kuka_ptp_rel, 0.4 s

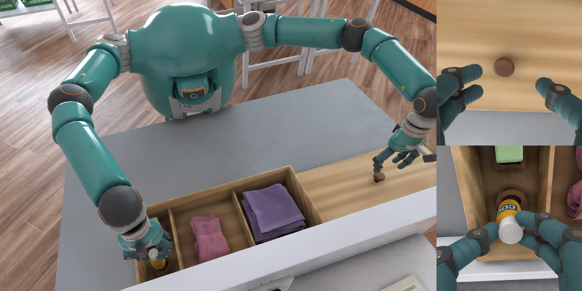R joints 120 45 -100 48 114 -82 -68, 667 -207 116, 0 0 -100, -5 100 0, 14, tips 0 -17 145, 12 14 147, -12 15 146. L joints 104 78 -84 60 -77 86 -83, 587 484 111, 0 0 -100, 4 -100 0, 53, tips 0 36 146, 12 -35 147, -12 -35 146. Torso joints 411. Base. Camera 934 -76 767, -65 12 -75, 24 97 -5

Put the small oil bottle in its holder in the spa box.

R: PTP_REL {A1 -0.33, A2 0.09, A3 0.10, A4 0.33, A5 -0.22, A6 0.35, A7 0.18}
R: GRIP(0.5)
L: PTP_REL {A1 0.01, A2 0.03, A3 0.01, A4 0.06, A5 -0.01, A6 0.00, A7 0.03}
L: GRIP(53.6)
